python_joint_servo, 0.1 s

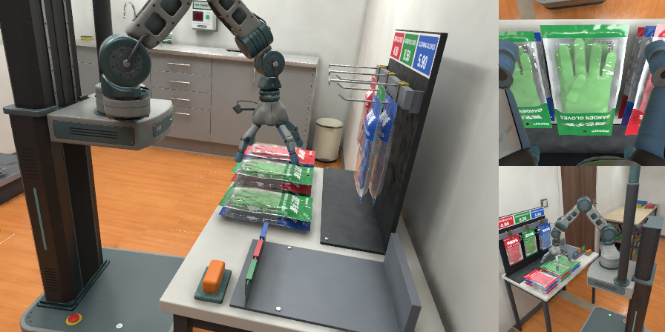R joints 60 -88 32 110 5 33 -14, 505 21 121, 11 -2 -99, 77 63 7, 160, tips 0 -112 145, 111 0 145, 0 112 145, -112 0 146. Torso joints 574. Base. Camera 525 -979 489, -8 92 -38, 99 11 7
arm.servo_j([1.051, -1.539, 0.554, 1.920, 0.082, 0.576, -0.244])
arm.gripper.move(0.160)
arm.move_thumb(0.000, -0.112, 0.145)
arm.move_index(0.111, 0.000, 0.145)
arm.move_middle(0.000, 0.112, 0.145)
arm.move_ring(-0.112, 0.000, 0.146)
torso.move(0.574)
base.move(0.000, 0.000, 0.000)

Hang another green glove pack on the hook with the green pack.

arm.servo_j([1.009, -1.466, 0.626, 1.861, 0.018, 0.642, -0.243])
arm.move_ring(-0.112, 0.000, 0.145)
